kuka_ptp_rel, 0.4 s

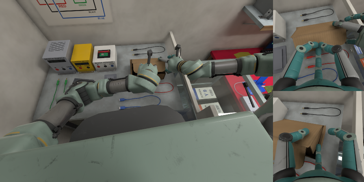R joints 72 62 -112 119 9 -51 -124, 537 -265 111, 79 22 -58, -14 -84 -52, 59, tips 0 -38 147, 33 19 146, -32 19 147. L joints 50 -1 -81 112 46 -124 -126, 465 -138 157, 74 -23 -64, 5 -92 39, 3, tips 0 8 147, 7 -5 147, -10 -6 147. Torso joints 493. Base. Head -10 62. Camera 87 -13 649, 45 -8 -89, -17 -99 0

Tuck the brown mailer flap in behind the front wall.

R: GRIP(66.9)
L: PTP_REL {A1 -0.06, A2 -0.48, A3 -0.06, A4 -0.55, A5 -0.04, A6 -0.09, A7 0.17}
L: GRIP(0.0)
L: SET_thumb({thumb_x 0.0, thumb_y -4.5, thumb_z -1.7})
L: SET_index({index_x -6.2, index_y 3.7, index_z -3.4})
L: SET_middle({middle_x 5.6, middle_y 3.2, middle_z -2.7})
